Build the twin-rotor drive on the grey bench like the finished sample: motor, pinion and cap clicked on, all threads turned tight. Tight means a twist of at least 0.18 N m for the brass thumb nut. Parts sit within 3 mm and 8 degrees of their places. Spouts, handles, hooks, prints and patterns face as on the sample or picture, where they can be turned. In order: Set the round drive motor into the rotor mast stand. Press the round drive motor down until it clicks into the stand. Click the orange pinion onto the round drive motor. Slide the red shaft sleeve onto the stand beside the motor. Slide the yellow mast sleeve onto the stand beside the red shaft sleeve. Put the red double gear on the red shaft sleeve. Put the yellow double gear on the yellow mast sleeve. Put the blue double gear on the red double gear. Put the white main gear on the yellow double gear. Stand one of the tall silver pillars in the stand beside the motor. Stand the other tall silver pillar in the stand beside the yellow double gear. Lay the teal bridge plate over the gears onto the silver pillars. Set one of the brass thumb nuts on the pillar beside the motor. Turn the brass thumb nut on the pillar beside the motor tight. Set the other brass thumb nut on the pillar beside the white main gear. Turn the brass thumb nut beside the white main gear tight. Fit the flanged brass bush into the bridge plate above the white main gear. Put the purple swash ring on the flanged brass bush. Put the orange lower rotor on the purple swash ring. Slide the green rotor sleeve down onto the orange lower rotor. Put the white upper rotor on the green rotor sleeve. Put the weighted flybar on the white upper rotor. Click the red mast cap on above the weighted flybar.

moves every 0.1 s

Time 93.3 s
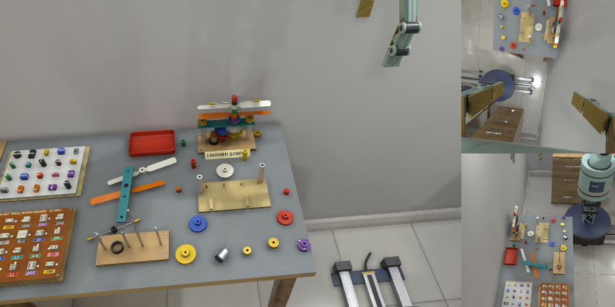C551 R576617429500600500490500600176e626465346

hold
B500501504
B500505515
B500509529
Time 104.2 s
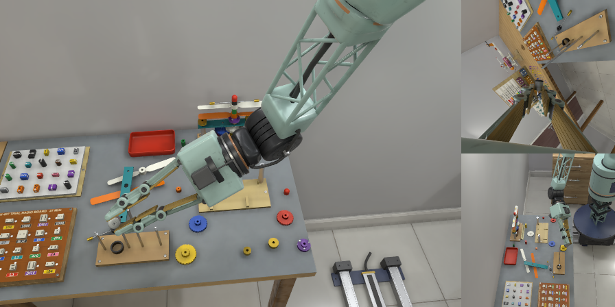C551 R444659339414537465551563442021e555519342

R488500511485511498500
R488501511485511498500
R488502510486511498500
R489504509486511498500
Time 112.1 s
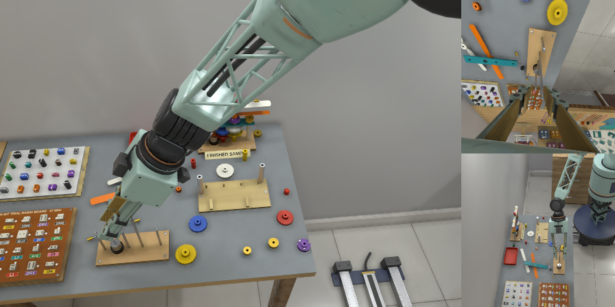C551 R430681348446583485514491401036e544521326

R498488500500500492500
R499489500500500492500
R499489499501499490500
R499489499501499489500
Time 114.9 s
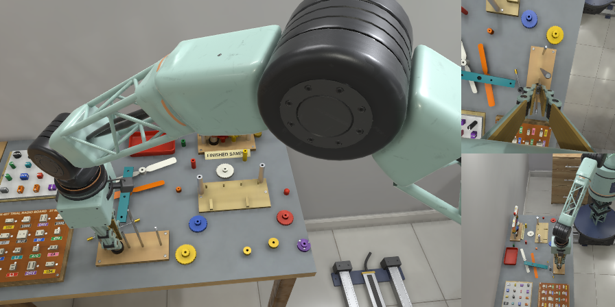C551 R428701348500600500511500401012e521551315

R500509500
R500512500
R499517500
R499520499
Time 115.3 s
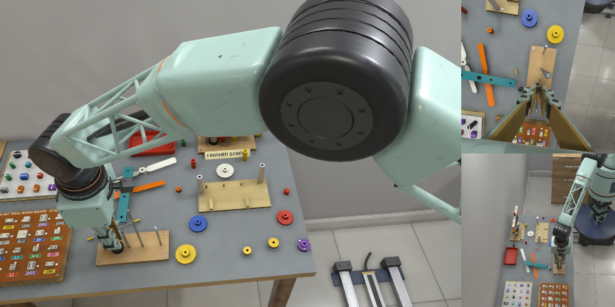C551 R428701348499600500511500401012e521551315

R499522499
R500523500
R499522500
hold
hold
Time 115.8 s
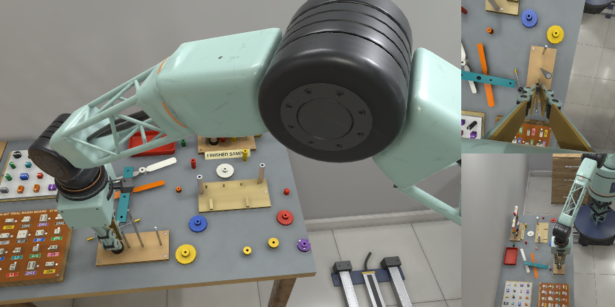C551 R428701348500600500511500401012e520552316

R499516500
R499508500
R499491500
R499473500
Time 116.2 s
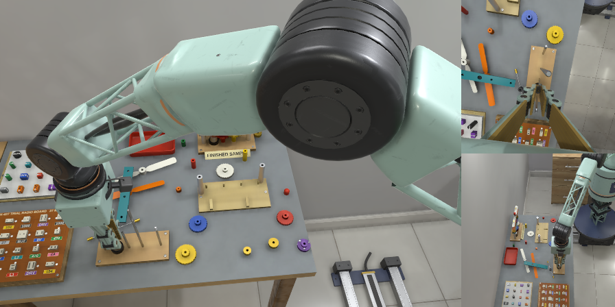C551 R427699348500600500511500401012e521551315

R501458505
R504460511
R506473520
R508484527500500499515
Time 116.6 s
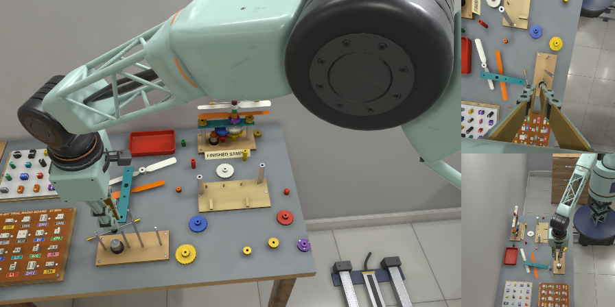C551 R429684354499600500511500401012e526542316

R510498537
R514509544
R520515545
R525516543
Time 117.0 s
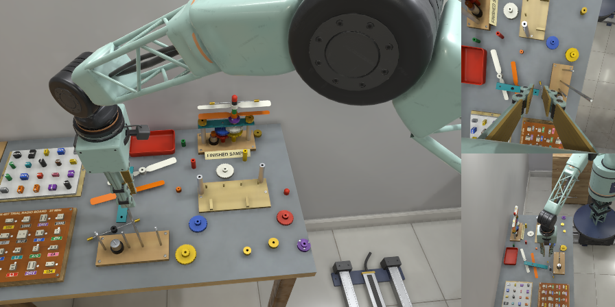C551 R436687372500600500511500401027e529545327

R531516539
R536517535
R540516529
R540517525
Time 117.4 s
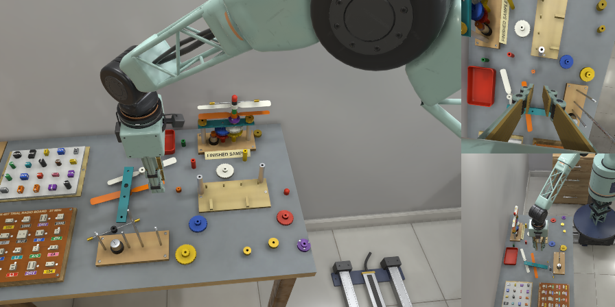C551 R452695387499600500511500401027e535543338

R533518520
R523517514
R512514507
R504509503
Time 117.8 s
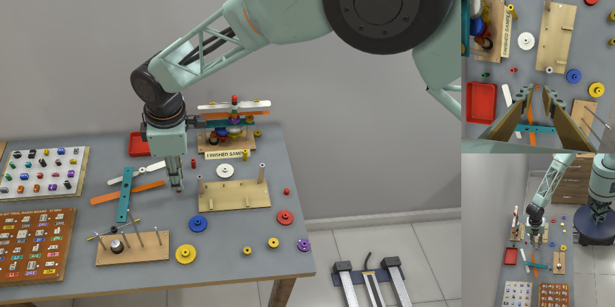C551 R461702392499600500511500401027e539542344

hold
hold
R500499499
hold
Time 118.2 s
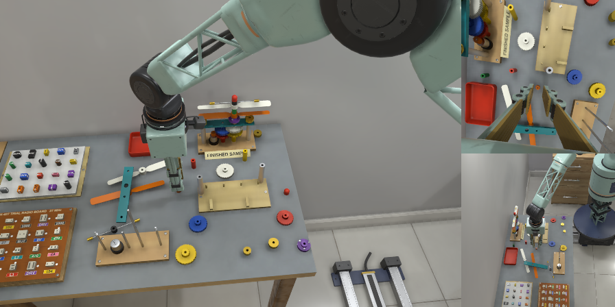C551 R461702392500600500511500401027e539543344

R500501500
R500507500
R500514500
R499517500
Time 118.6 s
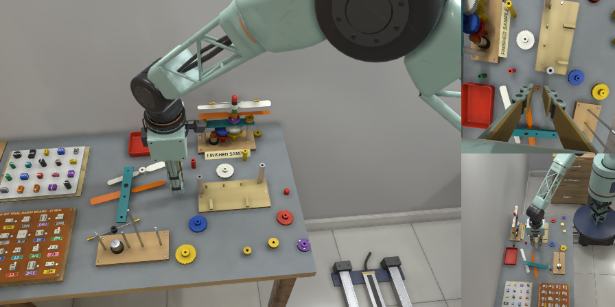C551 R461706392500600500511500401027e538545344

R500516500
R500512500
R500507500
hold
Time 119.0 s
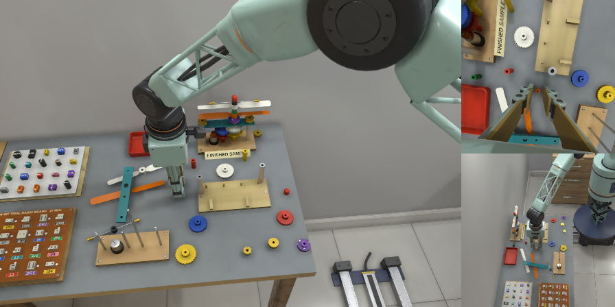C551 R461710392500600500511500401027e536549345

hold
hold
R500500500500500500473
hold
hold
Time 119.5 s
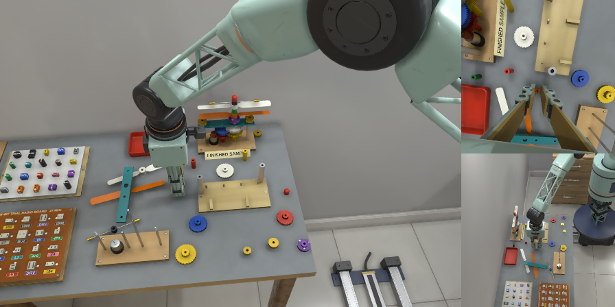C551 R461710392500600500511500401012e536548345

hold
hold
hold
hold
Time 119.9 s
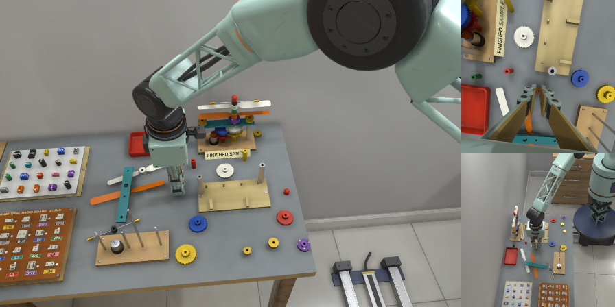C551 R461710392500600500511500401010e536548345

hold
R500494500
R499486500
R495476497
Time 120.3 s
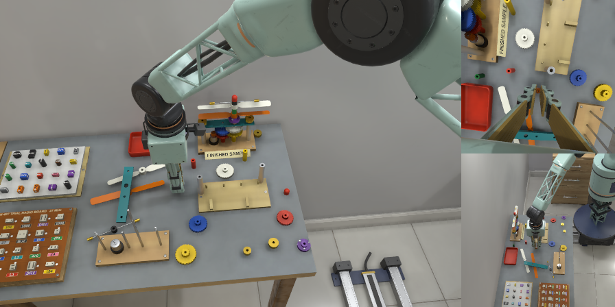C551 R460706392500600500511500401010e537546344

R489471493
R478469486
R467471480
R461475475
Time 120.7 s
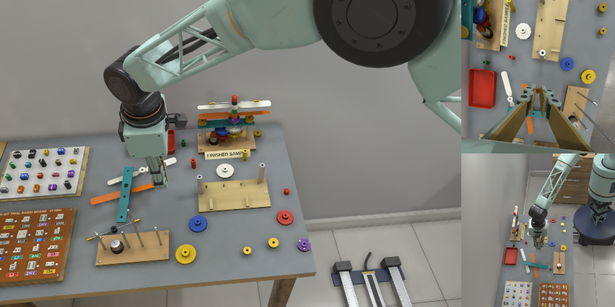C551 R449693385500600500511500401010e536542338

R459478471
R463479466
R469479461
R475478457
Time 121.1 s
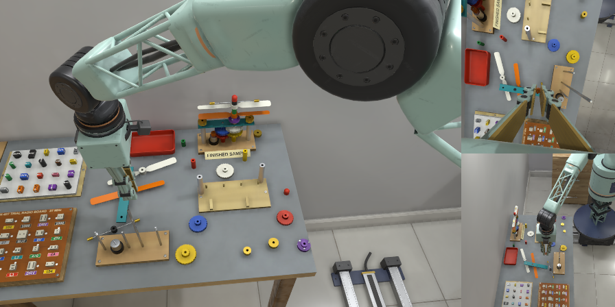C551 R435683369501600501511501401010e529544328

R480480455
R486487458
R490498463
R492512472
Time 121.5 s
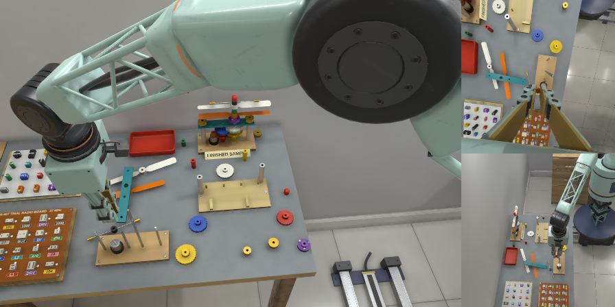C551 R429680352500600501511501401010e527539316

R494522480
R497533489
R499536495
R499529499
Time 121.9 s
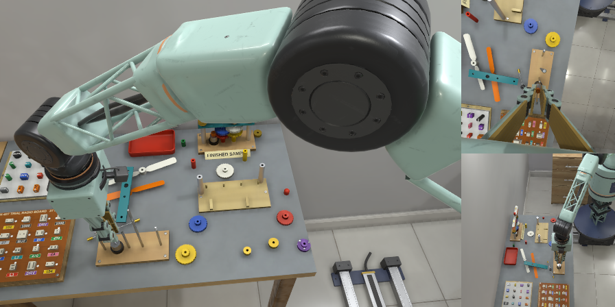C551 R428693348501600500511500401010e523546314

R500519500
R500510500
R500506500
hold
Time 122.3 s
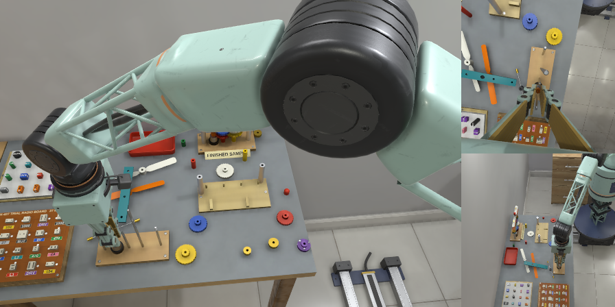C551 R428698347500600500511500401010e521549315

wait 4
R501500501
hold
hold
R501504500
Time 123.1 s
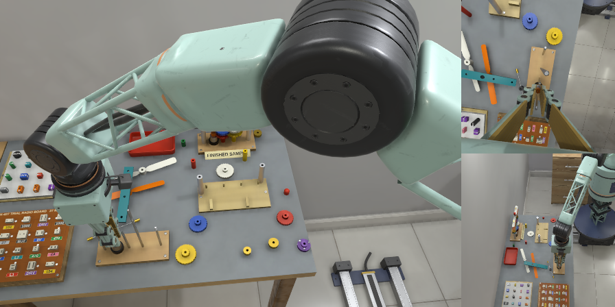C551 R428698348500600500511500401010e522549315

R501508500
R502510500
R502510500
R502511500
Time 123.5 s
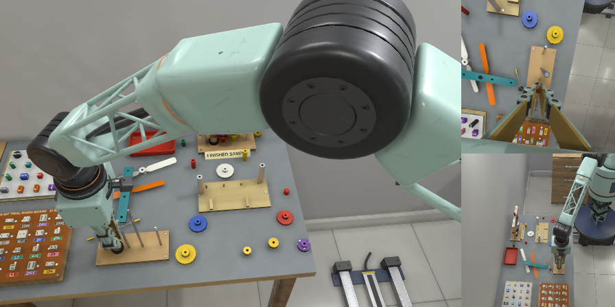C551 R428700348499600500511500401010e521550315

R502514500
R503518500
R503521500
hold
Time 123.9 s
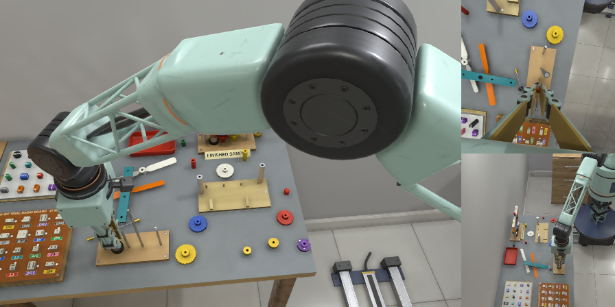C551 R428700348499600500511500401010e521550315

R503522500
hold
hold
R501512500
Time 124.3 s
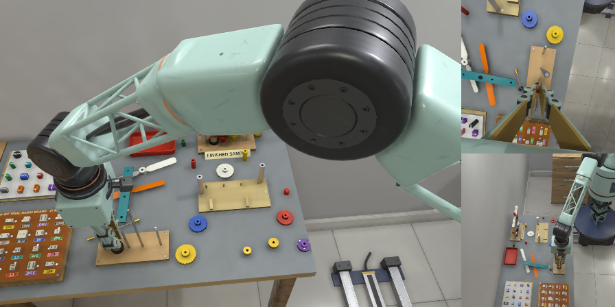C551 R428700348499600500511500401010e521551315

R500504500
R500500500
R501498501
hold
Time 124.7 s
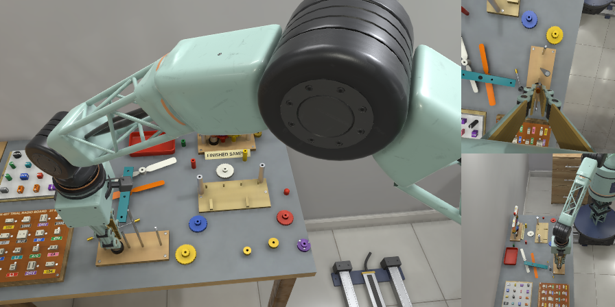C551 R428700348500600500511500401010e521550315

hold
hold
R500497500500500500514
hold
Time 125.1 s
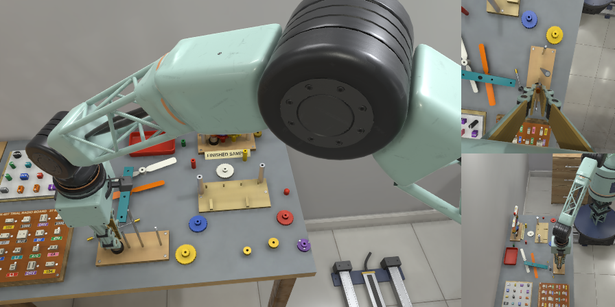C551 R428700348500600500511500401010e521550315

hold
R500500500
hold
hold
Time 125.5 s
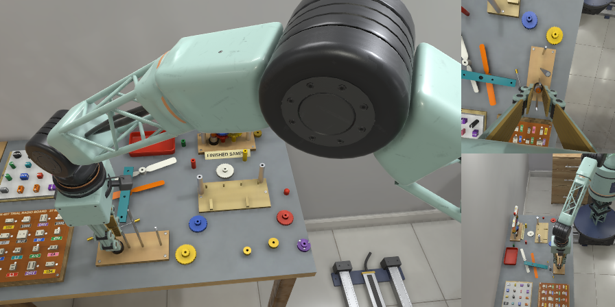C551 R428699348500600500511500401025e521550315

hold
hold
R500494500
R500486500
R501475501
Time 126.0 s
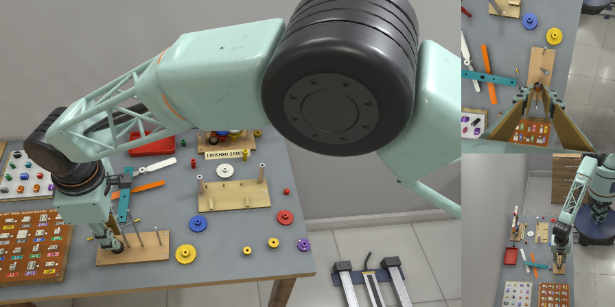C551 R428696348500600500511500401025e522548315

R501469504
R503470512
R506478521500500499500
R511488533
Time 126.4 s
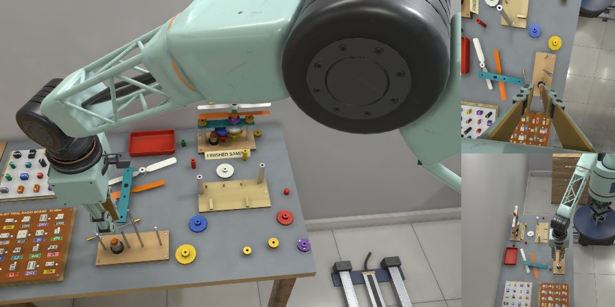C551 R429684353500600500511500401025e526542317

R514495544
R516503549
R517507549500500500503
R520508548
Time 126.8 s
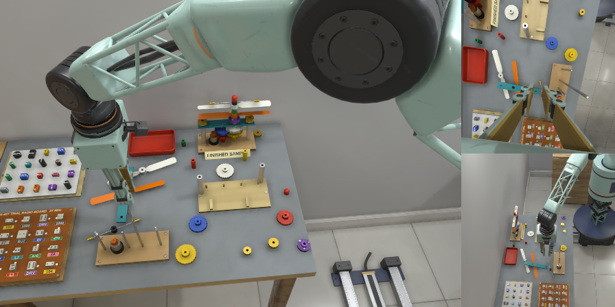C551 R435684373500600499511499401025e530544329

R524508547
R529509545
R532509542
R535508539
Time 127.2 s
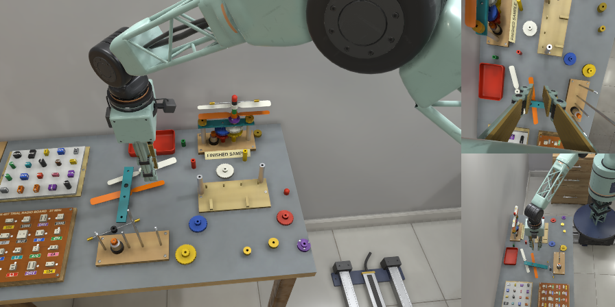C551 R447688393500600499511499401028e536545341

R537508536
R538509535
R537510532
R530512526
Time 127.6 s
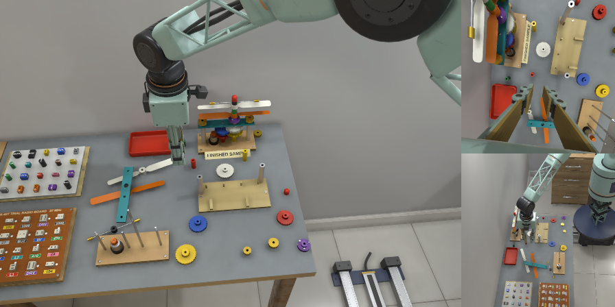C551 R463692408499600499511499401028e544543351

R522512519
R512511510
R505508504
hold
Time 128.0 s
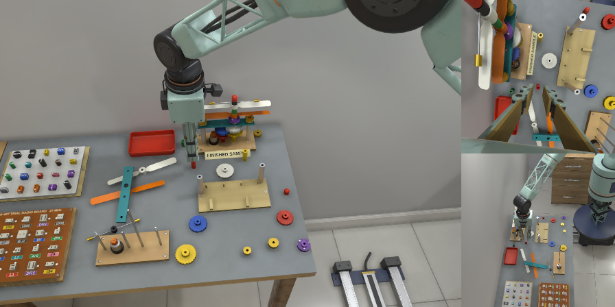C551 R470697414500600499511499401028e546544355

hold
hold
hold
R500505500
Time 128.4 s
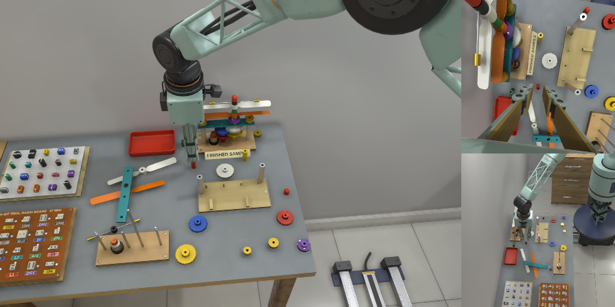C551 R470697414500600500511500401028e546544355

R500510500
R500515500
R500517500
R500515500
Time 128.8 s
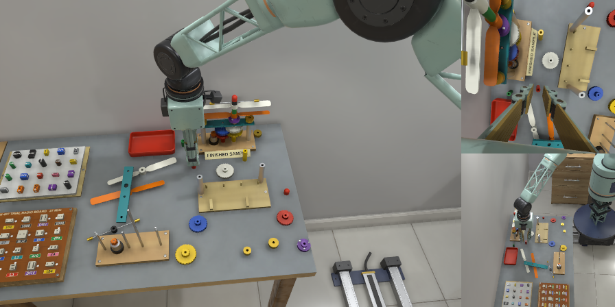C551 R470703414500600500511500401028e545548356

R500512500
R500507500
R500506500
hold
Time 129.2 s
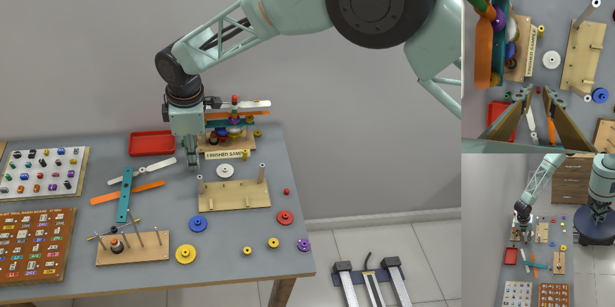C551 R470707414500600500511500401028e544550357

hold
hold
R500500500500500500472
hold
hold
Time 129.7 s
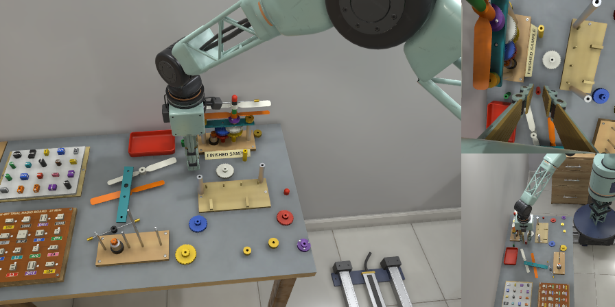C551 R470707414500600500511500401025e544550357

hold
hold
hold
hold
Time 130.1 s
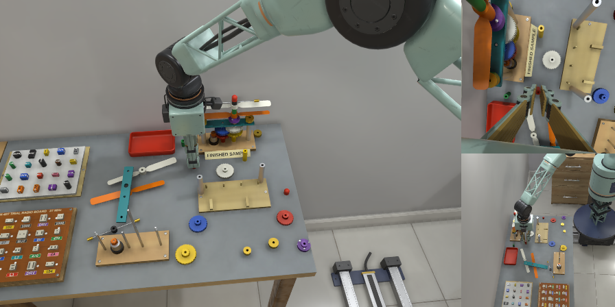C551 R470707414500600500511500401011e544550357

hold
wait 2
R500494500
R499486499
R494476497
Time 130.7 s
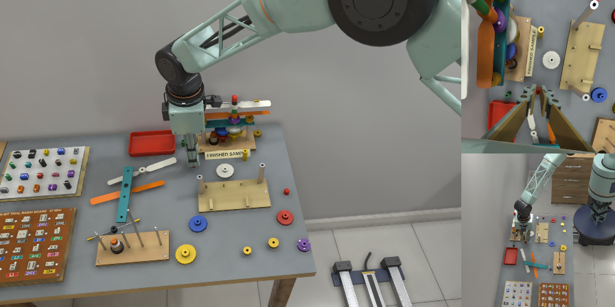C551 R470704414500600500511500401011e544548356

R487471494
R475470488
R465473482
R458476478
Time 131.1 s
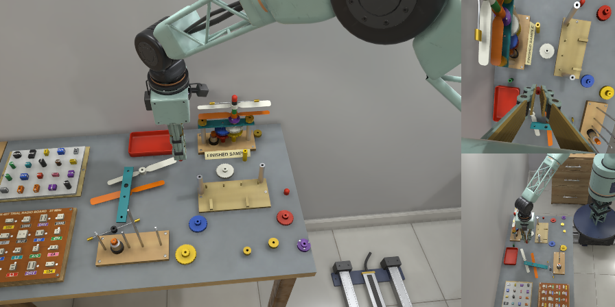C551 R460691409500600500511500401011e542545351

R456478476
R456480474
R459480471
R465478465
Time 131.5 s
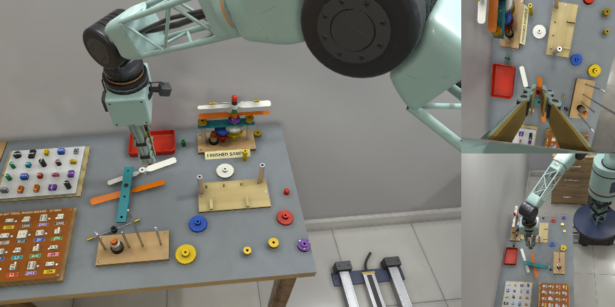C551 R441682397501600500511500401011e534550342

R472478460
R481478456
R489478452
R497478450
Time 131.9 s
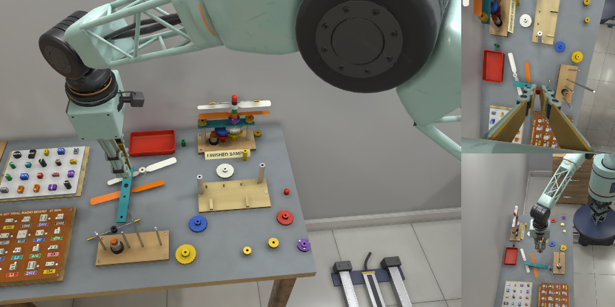C551 R433672378500600501511501401011e531542329

R502481450
R504488451
R504497455
R503510464
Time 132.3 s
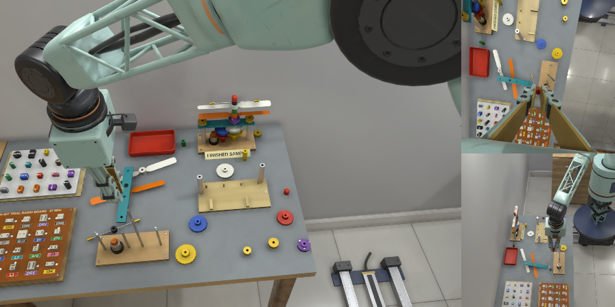C551 R434667356499600501511502401011e533530317

R502520474
R502530485
R501534493
R500529498
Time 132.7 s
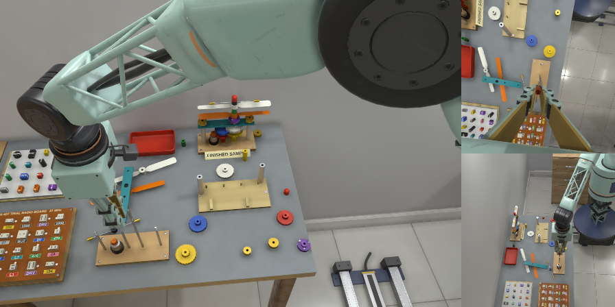C551 R435678349501600500511500401011e530533314

R500520499
R500510500
R500506500
hold
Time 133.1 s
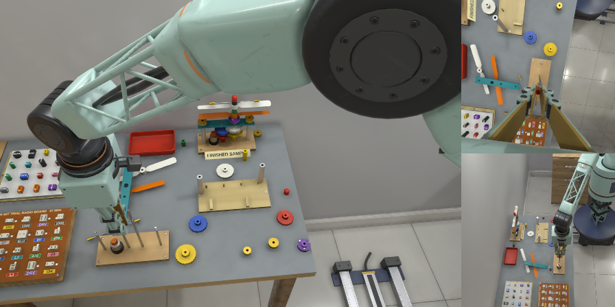C551 R435684348500600500511500401011e528536315

hold
hold
R500506500
R500513500
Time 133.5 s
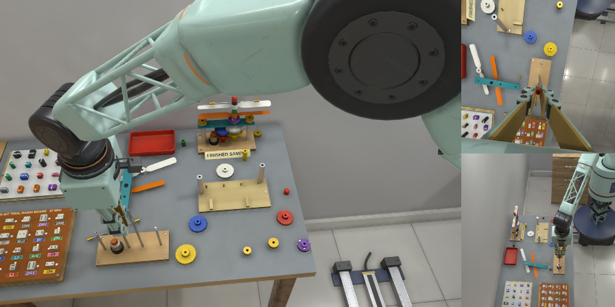C551 R435686348500600500511500401011e528537315

R500523500
R500527500
R500529500
R500526500
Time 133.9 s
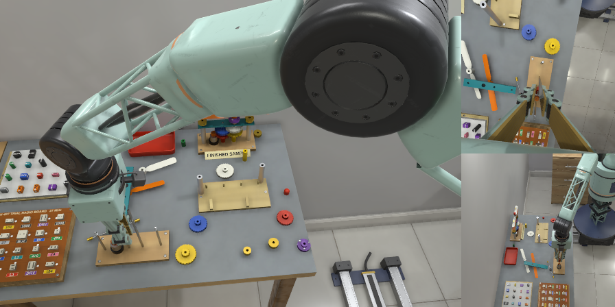C551 R435698348500600500511500401011e525543315

R500522500
R500515500
R500510500
R500506500500500500514
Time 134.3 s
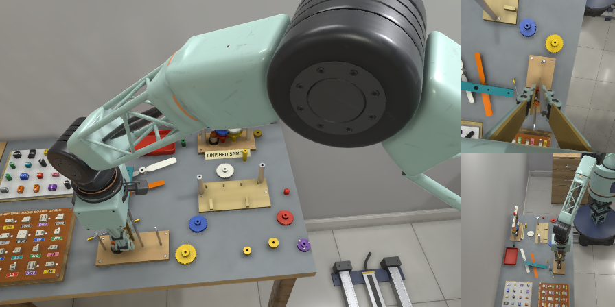C551 R435704348500600500511500401011e523547316

hold
hold
R500500500
hold
hold
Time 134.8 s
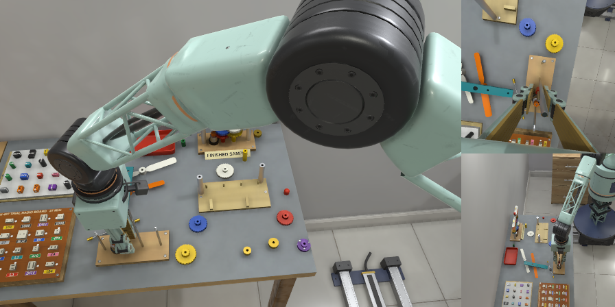C551 R435704348500600500511500401025e523548316

R500494500
R500486500
R500472500
R500462500
